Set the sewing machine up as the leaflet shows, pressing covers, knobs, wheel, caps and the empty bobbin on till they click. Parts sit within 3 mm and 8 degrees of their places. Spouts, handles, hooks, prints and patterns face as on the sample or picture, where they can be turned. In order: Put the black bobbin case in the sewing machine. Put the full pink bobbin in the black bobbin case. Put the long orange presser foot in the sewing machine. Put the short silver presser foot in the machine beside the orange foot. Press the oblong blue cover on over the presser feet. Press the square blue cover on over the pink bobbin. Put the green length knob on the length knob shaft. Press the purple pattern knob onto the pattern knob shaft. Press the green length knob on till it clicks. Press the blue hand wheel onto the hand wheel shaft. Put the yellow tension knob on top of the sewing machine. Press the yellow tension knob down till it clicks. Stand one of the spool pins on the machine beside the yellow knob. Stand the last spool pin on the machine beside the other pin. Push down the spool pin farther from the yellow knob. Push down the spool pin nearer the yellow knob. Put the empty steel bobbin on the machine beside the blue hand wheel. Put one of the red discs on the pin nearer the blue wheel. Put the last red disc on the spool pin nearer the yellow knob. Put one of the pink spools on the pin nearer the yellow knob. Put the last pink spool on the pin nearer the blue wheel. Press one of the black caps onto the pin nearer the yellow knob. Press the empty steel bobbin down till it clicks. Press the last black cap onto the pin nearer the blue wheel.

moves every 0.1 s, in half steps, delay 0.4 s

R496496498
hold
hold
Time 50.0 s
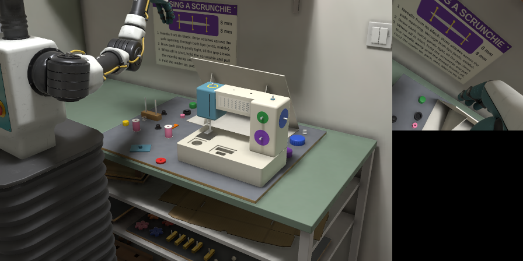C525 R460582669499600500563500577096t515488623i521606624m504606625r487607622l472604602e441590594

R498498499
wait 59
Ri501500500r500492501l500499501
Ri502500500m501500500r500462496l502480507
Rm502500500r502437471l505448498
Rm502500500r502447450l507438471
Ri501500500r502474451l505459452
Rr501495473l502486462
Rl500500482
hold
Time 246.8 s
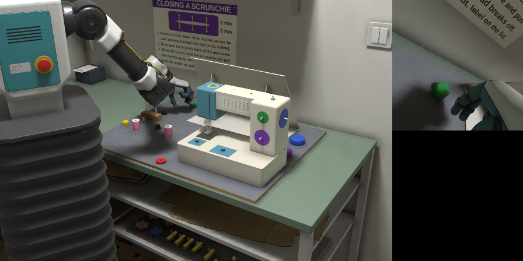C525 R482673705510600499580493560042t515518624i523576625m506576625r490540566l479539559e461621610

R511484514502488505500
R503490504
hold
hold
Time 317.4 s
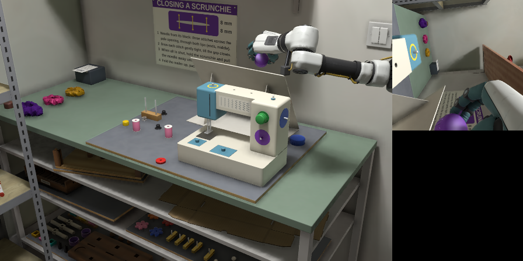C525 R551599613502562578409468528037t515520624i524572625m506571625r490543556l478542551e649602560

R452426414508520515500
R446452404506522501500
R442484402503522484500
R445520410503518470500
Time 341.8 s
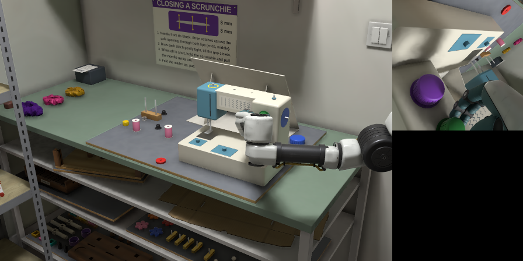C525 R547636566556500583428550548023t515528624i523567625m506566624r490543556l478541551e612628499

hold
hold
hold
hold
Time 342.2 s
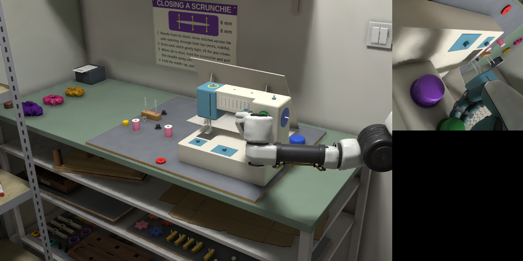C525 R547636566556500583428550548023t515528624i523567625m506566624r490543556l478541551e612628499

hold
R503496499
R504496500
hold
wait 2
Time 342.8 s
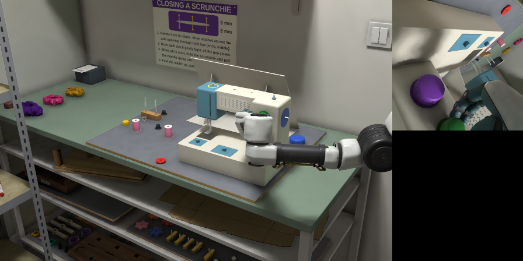C525 R547636566556500583428550548023t515528624i523567625m506566624r490543556l478541551e612628499

hold
hold
hold
hold
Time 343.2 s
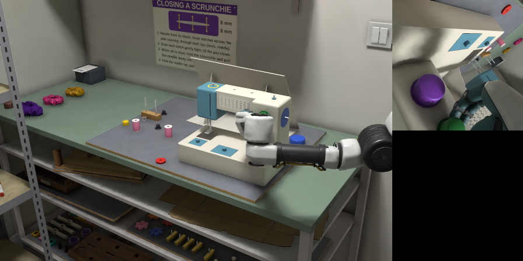C525 R547636566556500583428550548023t515528624i523567625m506566624r490543556l478541551e612628499

hold
hold
hold
hold
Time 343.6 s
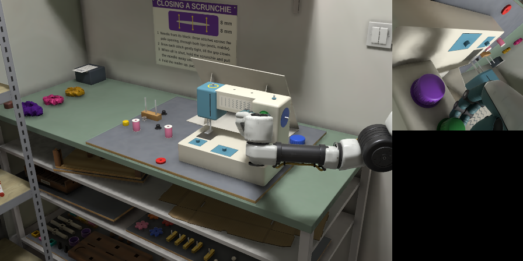C525 R547636566556500583428550548023t515528624i523567625m506566624r490543556l478541551e612628499

R504496500
R504496502
hold
hold
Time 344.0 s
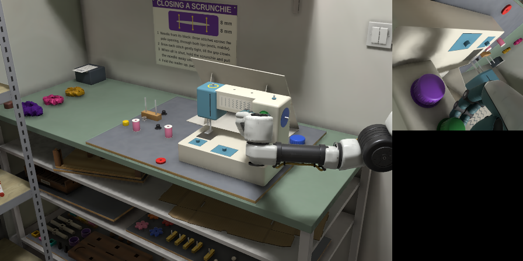C525 R547636566556500583428550548023t515528624i523567625m506566624r490543556l478541551e612628499

hold
hold
hold
hold
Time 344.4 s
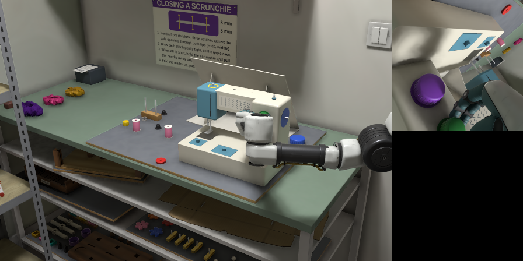C525 R547636567556500583428550548023t515528624i523567624m506566624r490543556l478541551e612628499

hold
hold
hold
hold
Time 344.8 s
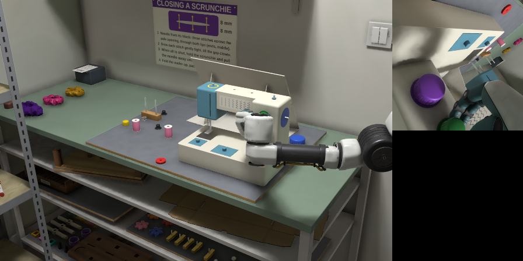C525 R547636567556500583428550548023t515528624i523567624m506566624r490543556l478541551e612628500

hold
hold
hold
hold
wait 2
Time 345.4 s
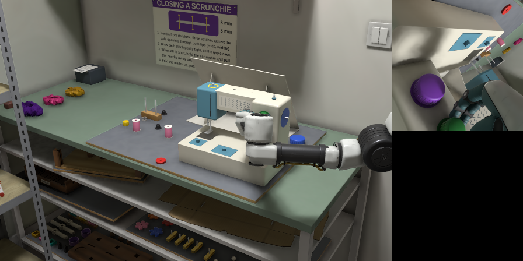C525 R547636567556500583428550548023t515528624i523567624m506566624r490543556l478541551e612628500

hold
hold
R505496503i499487496
R506496505
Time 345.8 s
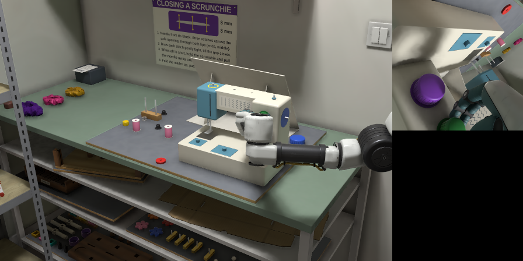C525 R547636567556500583428550548023t515528624i523567624m506566624r490543556l478541551e612628500

hold
hold
hold
R508496506
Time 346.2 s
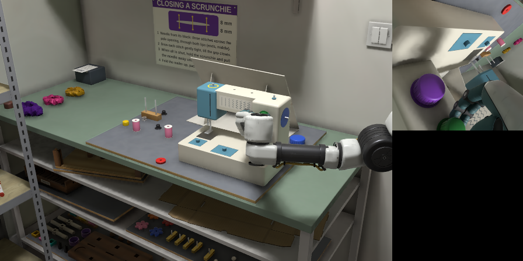C525 R547636567556500583428550548023t515528624i523567624m506566624r490543556l478541551e612628500

hold
R510496507
hold
hold
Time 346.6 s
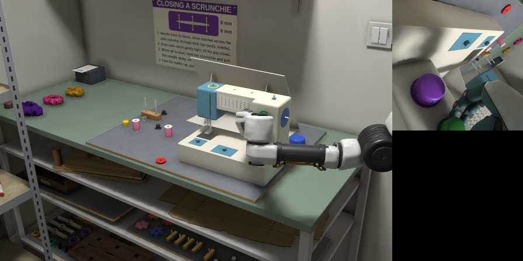C525 R547636567555500583428550548023t515528624i524567624m506566624r490543556l478541551e612629500

R506498505
hold
hold
hold
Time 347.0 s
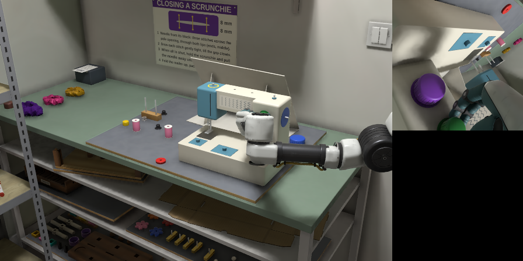C525 R548636567555500583428550548023t514528624i524567624m506566624r490543556l478541551e613629500

hold
hold
R503496499
R500496496t503527490
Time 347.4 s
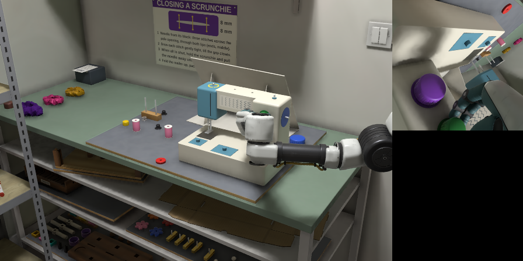C525 R548636567555500583428550548023t514528624i524567624m506566624r490543556l478541551e613629500

hold
hold
hold
hold
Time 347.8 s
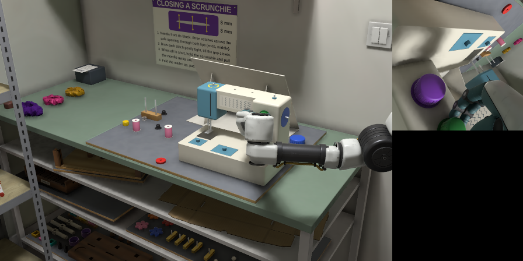C525 R548636567555500583428550548023t514528624i524567624m506566624r490543556l478541551e613629500

hold
hold
hold
hold
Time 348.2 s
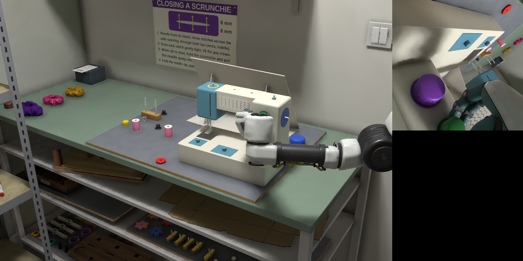C525 R547636567556500583428550548023t514528624i524567624m506566624r490543556l478541551e612628500

hold
hold
hold
R503496499t504527490i498487496
hold
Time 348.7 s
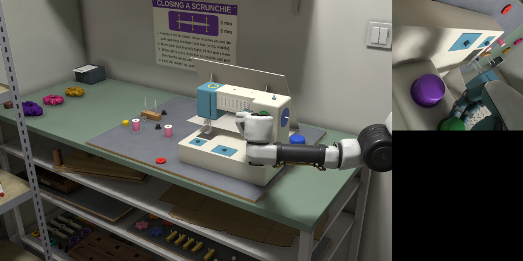C525 R547636567556500583428550548023t514528624i524567624m506566624r490543556l478541551e612628500

hold
hold
hold
hold
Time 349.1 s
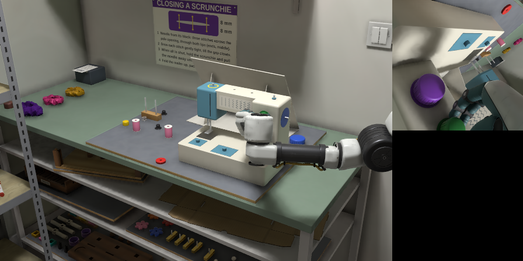C525 R547636567556500583428550548023t515528624i524567624m506566624r490543556l478541551e612628500

hold
hold
hold
hold
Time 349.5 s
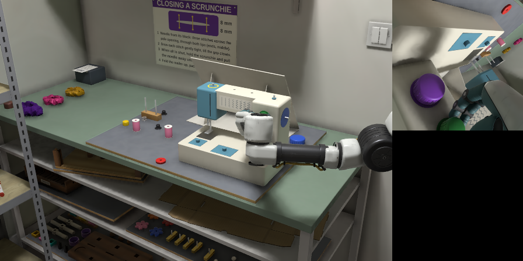C525 R547636567556500583428550548023t516528624i524567624m506566624r490543556l478541551e612628499

hold
hold
hold
hold
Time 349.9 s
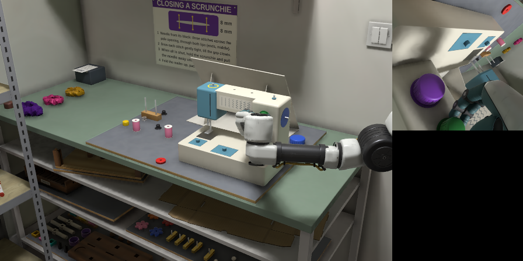C525 R547636567556500583428550548023t516528624i524567624m506566624r490543556l478541551e612628499

hold
hold
R502496496
hold
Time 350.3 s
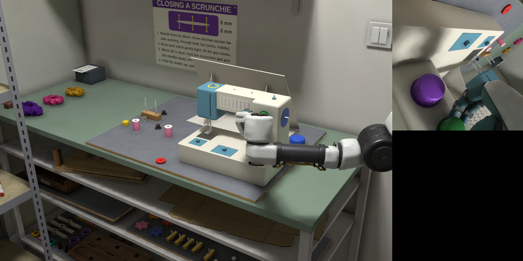C525 R547636567556500583428550548023t516528624i524567624m506566624r490543556l478541551e612628500

hold
R502496496
hold
hold
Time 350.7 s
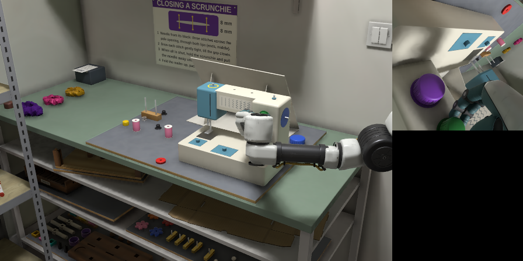C525 R547636567556500583428550548023t516528624i524567624m506566624r490543556l478541551e612628499

hold
R500496496
hold
hold
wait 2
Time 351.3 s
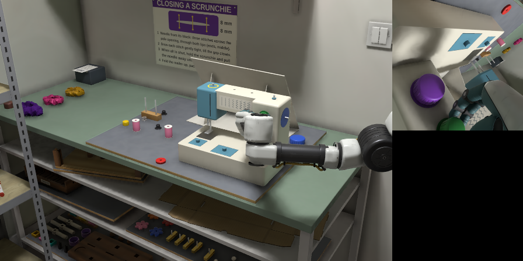C525 R547636566556500583428550548023t516528624i524567624m506566624r490543556l478541551e612628499

hold
hold
hold
hold
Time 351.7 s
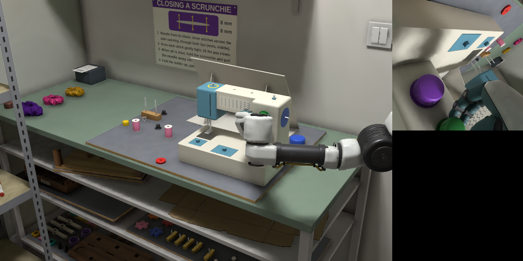C525 R547636566556500583428550548023t516528624i524567624m506566624r490543556l478541551e612628499

hold
hold
hold
R504496500
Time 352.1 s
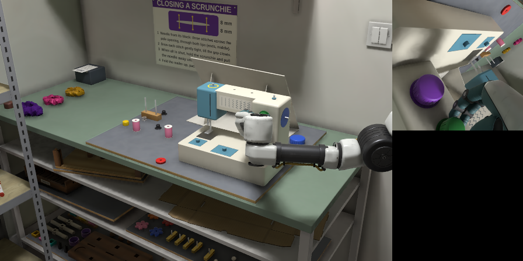C525 R547636566556500583428550548023t516528624i524567624m506566624r490543556l478541551e612628499

R505496503t501527490i497486496
hold
hold
hold
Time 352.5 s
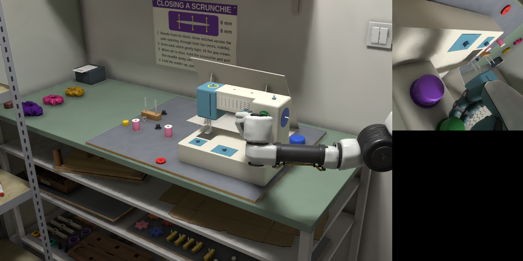C525 R547636566556500583428550548023t516528624i524567624m506566624r490543556l478541551e612628499

hold
Rt501523492i499488497m500490496
Rt500510498i499495499m500496499
Rt500499500i500501500m500501500
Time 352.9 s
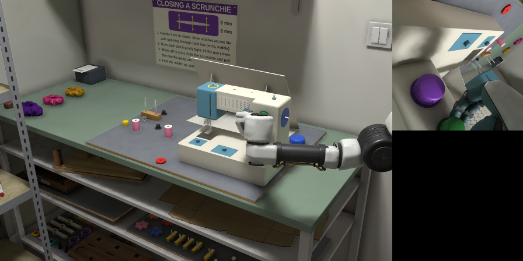C525 R547636567556500583428550548023t515528624i523567625m506566624r490543556l478541551e612628499

Rt500497500i500503500m500503500
Rt500496500i500505500m500504500
Rt500491500i500508500m500508500r500500503l500500502
Rt500493500r500499503l500499503
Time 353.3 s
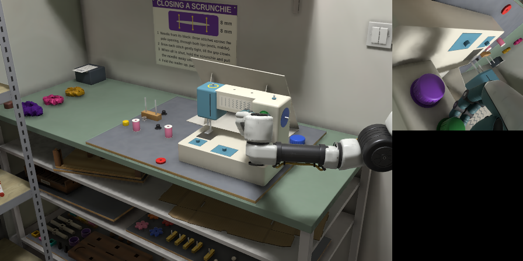C525 R547636567556500583428550548024t515528624i524568625m505566624r490543556l478541551e612628499

Ri500501500m501503500r500498507l501498506
Rt500499500r500499504
R495496487r500499503l500500503
R488496474r500500502l500500502
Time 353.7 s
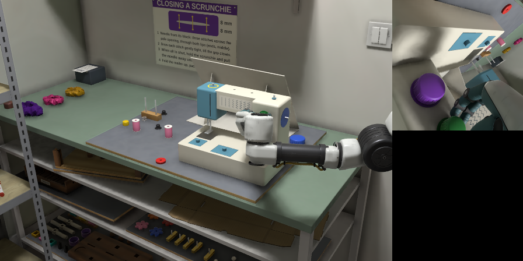C525 R548636567556500583428550548034t515523624i523573625m505571625r490543556l478541551e612628500

R481496465r500500502
R479496464m500501501r500500502l501499502
R487496476r500500502
hold
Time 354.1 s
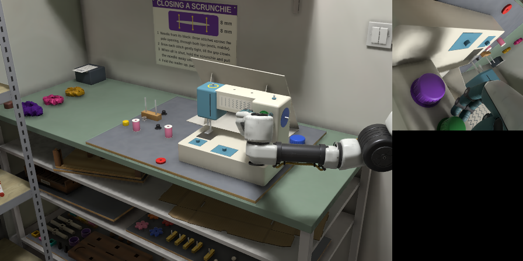C525 R547636566556500583428550548041t515519624i523575625m506574625r490541562l479540557e612628499

R501496498
Rr500500501
hold
hold
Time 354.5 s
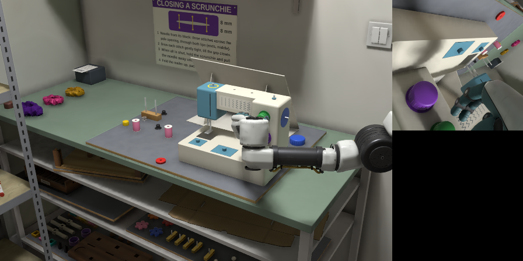C525 R543636560556500583428550548041t515519624i523574625m506575625r490541565l479539559e609627495

R502496496
Rt500496501i501507501m500501500
Rt500480501i500523498m500514499r500498508l500499503
Rt499462494i499542490m499532495r497517537l500503524
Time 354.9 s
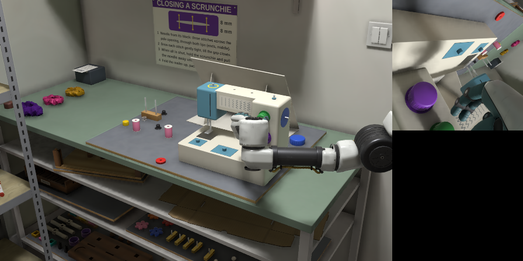C525 R543636561556500583428550548041t515519624i523574625m506575625r490541566l479539559e609627495

Rt498456485i497540486m498547486r495556548l495531544
Rt499465483i497532485m498540484r495580531l490572531
Rt498481487i499517490r498573502l490579502
Rt502493494i500508494m499509494r502540489l493554482
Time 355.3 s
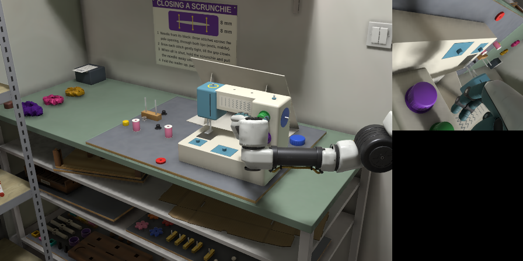C525 R543636561556500583428550548053t515513625i524583625m506579625r490540568l479538560e609627495

Rt502497497r503517491l501519486
Rt501499498l501507492
Rt499500499
Rt500503503i500496504m500496503r500496503l501500500
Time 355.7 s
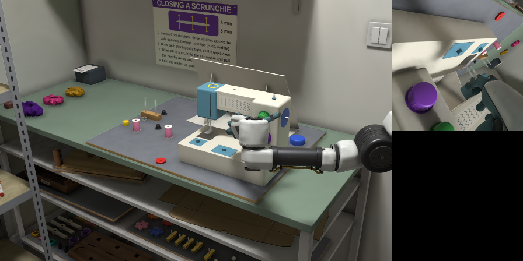C525 R543636561556500583428550548096t513465609i521629608m504629609r485621610l469612596e609627495

R505494494499498493500t501503502i500498501m500499500
R508494488499496484500t501503503i500497503m500497503
R514494480497494472500t500504502i500498501m500499500
R518496475499492464500t500501501m500498502r500500501
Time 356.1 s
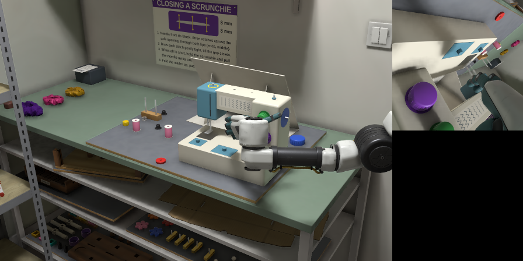C525 R543636561556500583428550548096t514464607i521630607m504630608r488631604l469624584e609627495

R522498471499492460500t500503502i500498501m500499500
R527502471498492457500t500498499i500501499m500501499
R528502473496492456500t500502501i500499501m500499500
R532504475497492454500t500498499i500501500m500500501l500499501
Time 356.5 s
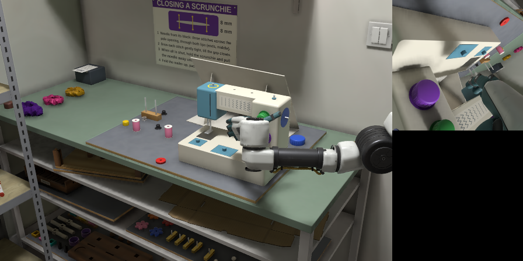C525 R544636559554496584432557546096t515468610i521627610m504627611r488627607l470622587e609627494

R533504478496494456500
R533506480498496457500
R534506485498496457500l500500501
R535506486499494455500
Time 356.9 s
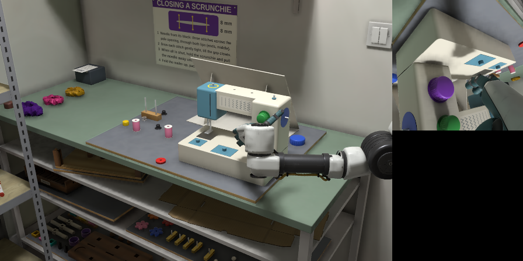C525 R548636554546484587448574541096t515469611i521626610m504627610r488627608l470622587e612629491

R536504490497494454500l500501500
R536502493497496454500
R537502497499496455500l500501499
R535502501500496458500
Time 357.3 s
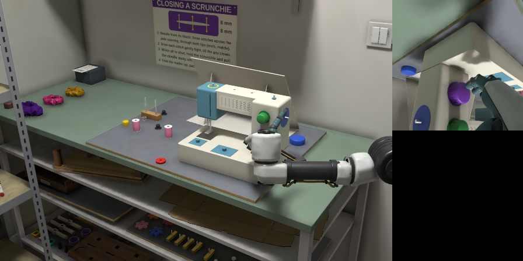C525 R554637551536474589470587538096t515468610i521626610m504626612r488627608l470621588e616632488

R533500504500496458500
R533498509501498456500
R532496513501496456500
R533494515502496457500
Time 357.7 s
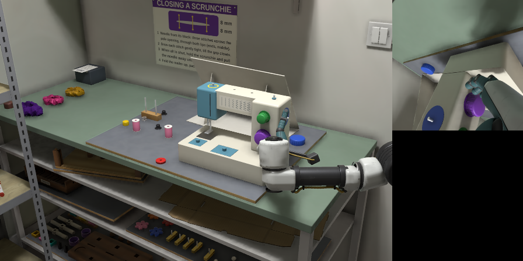C525 R560638550524466591496593536096t515467610i521626610m504626612r488627608l471621588e621634487

R529492518502496457500
R527492522503496455500
R524490524503494455500
R523490526503494455500
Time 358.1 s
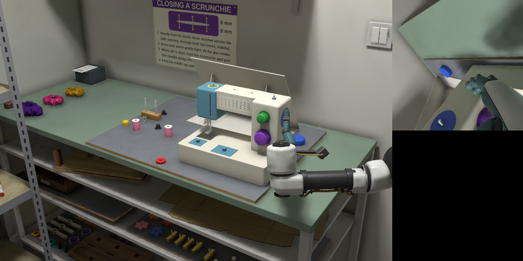C525 R565638552511462592521591536096t515467610i521626610m504626612r488627608l470622587e627636488

R520490527504494458500
R518488528504494458500
R513490528505492456500
R509490528505492456500
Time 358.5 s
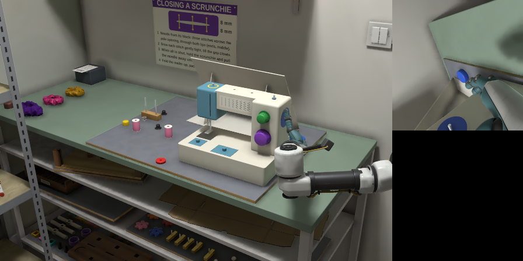C525 R570637556496459591545581538096t515467610i521626610m504626612r488627608l470622587e632638492

R507490528507490457500
R503490526506488459500
R501494521506488459500
R500498520504488458500
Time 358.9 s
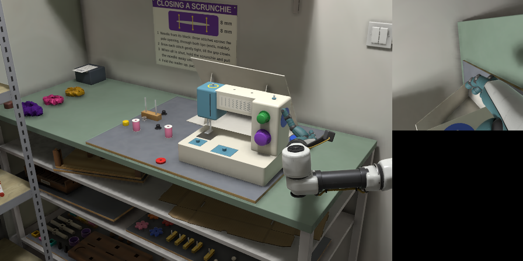C525 R573636562480460590564564542096t515467610i521626610m504626612r488627608l470622587e638639497

R498502514504486458500
R494506513503484460500
R492510507505484460500
R491512505504484462500
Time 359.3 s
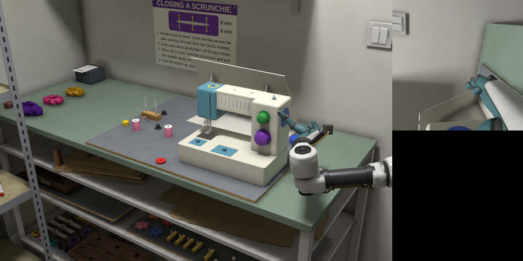C525 R573635567462466586577539550096t515467610i521626610m504626612r488627608l470622587e646640503

R494512499504486469500
R495510497502490477500
hold
R498500499500498496500
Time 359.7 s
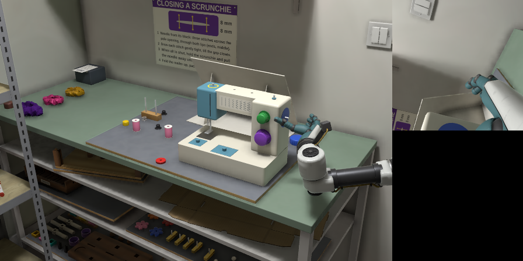C525 R571637569447475581579520558096t515467610i521626610m504626612r488627608l470622587e650640505

hold
R501498498
hold
hold
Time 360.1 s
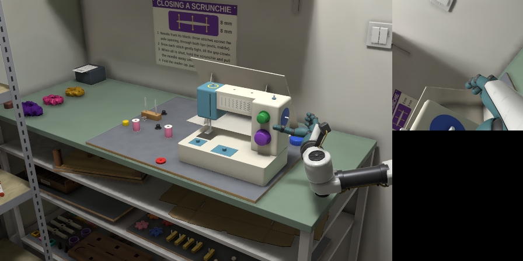C525 R570639569438483577577505563096t515467610i521626610m504626612r488627608l470622587e654640506

hold
R499498497
R496498498
hold
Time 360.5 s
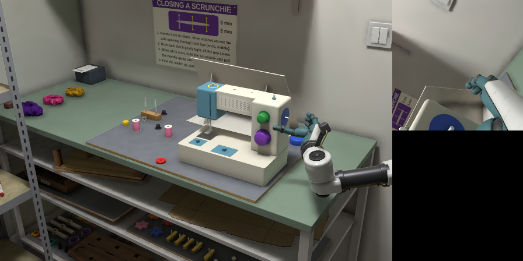C525 R570640570438483577577506564096t515467610i521626610m504626612r488627608l470622587e654640506

hold
hold
R501496498
hold
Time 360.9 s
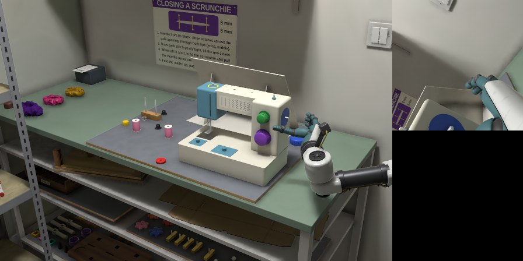C525 R570640570438483577577506564096t515467610i521626610m504626612r488627608l470622587e654640506

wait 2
R487494505
R472490513501502498500
R463488518
R465490519
